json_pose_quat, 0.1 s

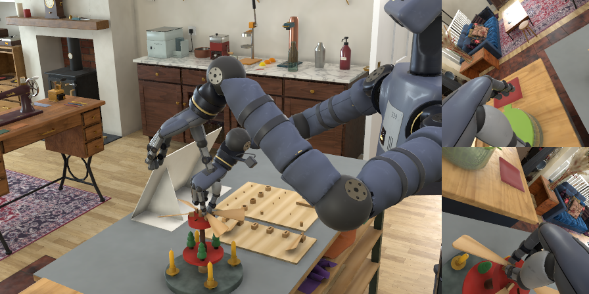R 589 -118 238, 8 0 -100, 86 50 7, 0, tips 15 35 124, 17 52 126, 6 44 67, -10 42 60, -21 40 54. L 610 225 521, 0 0 -100, -94 34 0, 96, tips 15 12 123, 21 -106 124, 4 -106 125, -13 -107 122, -28 -104 102. Base. Camera 511 1235 930, 2 -94 -35, -100 -1 -3
{"right": {"position": [0.589, -0.118, 0.238], "rotation": [0.036, 0.499, 0.866, 0.020], "gripper": 0.000, "thumb": [0.015, 0.035, 0.124], "index": [0.017, 0.052, 0.126], "middle": [0.006, 0.044, 0.067], "ring": [-0.010, 0.042, 0.060], "little": [-0.021, 0.040, 0.054]}, "left": {"position": [0.610, 0.225, 0.521], "rotation": [0.001, 0.573, -0.819, 0.001], "gripper": 0.096, "thumb": [0.015, 0.012, 0.123], "index": [0.021, -0.106, 0.124], "middle": [0.004, -0.106, 0.125], "ring": [-0.013, -0.107, 0.122], "little": [-0.028, -0.104, 0.102]}, "base": [0.000, 0.000, 0.000]}

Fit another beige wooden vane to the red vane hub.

{"right": {"position": [0.589, -0.118, 0.235], "rotation": [0.025, 0.499, 0.866, 0.028], "thumb": [0.015, 0.040, 0.123], "index": [0.018, 0.048, 0.124], "middle": [0.006, 0.044, 0.068], "little": [-0.021, 0.040, 0.055]}}
